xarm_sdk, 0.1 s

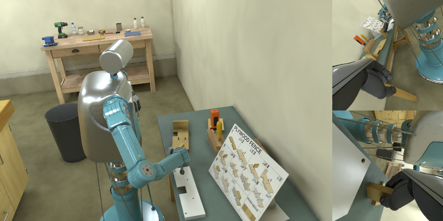R 355 -108 57, 53 62 -57, -76 65 1, 18, tips 16 32 123, 21 65 125, 4 65 125. L 130 420 97, -1 3 -100, -65 76 3, 18, tips 15 -30 125, 24 -63 126, 6 -64 125. Base. Camera 167 -1428 1055, 9 88 -47, 99 -14 -8
right.set_servo_cartesian([355.2, -108.4, 57.0, 179.4, 54.9, -131.4])
right.set_gripper_position(159)
right.move_thumb(15.6, 32.0, 123.1)
right.move_index(20.8, 64.6, 124.8)
right.move_middle(3.9, 65.4, 124.7)
left.set_servo_cartesian([130.0, 419.8, 96.9, 178.5, 0.5, -139.6])
left.set_gripper_position(162)
left.move_thumb(15.5, -30.0, 124.7)
left.move_index(24.2, -63.0, 125.7)
left.move_middle(6.0, -63.6, 125.2)
base.move(0.0, 0.0, 0.0)

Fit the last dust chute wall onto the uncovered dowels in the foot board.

right.set_servo_cartesian([355.0, -108.6, 57.0, 179.4, 54.9, -131.4])
right.set_gripper_position(134)
right.move_thumb(15.6, 31.3, 123.8)
right.move_index(20.8, 61.6, 124.8)
right.move_middle(3.9, 62.1, 125.0)
left.set_servo_cartesian([130.1, 419.5, 96.8, 178.5, 0.6, -139.6])
left.set_gripper_position(164)
left.move_thumb(15.3, -30.2, 124.7)
left.move_index(24.2, -62.9, 125.7)
left.move_middle(6.0, -63.7, 126.0)
base.move(0.1, -0.1, 0.0)
